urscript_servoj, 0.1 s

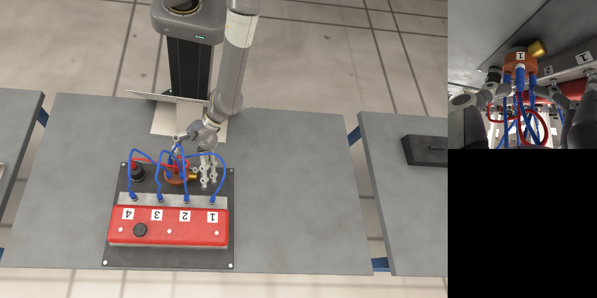R joints -47 44 -17 119 -90 30 53, 594 137 130, 53 -36 -77, 58 81 2, 38, tips 0 -32 158, 30 124 157, 0 30 160, -30 123 158. Torso joints 899. Base. Camera 955 244 1055, -43 2 -90, -18 98 11
servoj([-0.8148, 0.7720, -0.2996, 2.0711, -1.5756, 0.5161, 0.9250])
rq_move(191)
set_thumb([0.000, -0.032, 0.158])
set_index([0.030, 0.124, 0.157])
set_middle([0.000, 0.030, 0.160])
set_ring([-0.030, 0.123, 0.158])
set_torso([0.899])
set_base([0.000, 0.000, 0.0000])

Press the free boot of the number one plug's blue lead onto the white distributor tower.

servoj([-0.8161, 0.7692, -0.2948, 2.0693, -1.5634, 0.5224, 0.9115])
rq_move(193)
set_thumb([0.000, -0.031, 0.158])
set_index([0.030, 0.124, 0.158])
set_middle([0.000, 0.029, 0.161])
set_ring([-0.030, 0.124, 0.156])
set_base([0.000, 0.000, 0.0002])
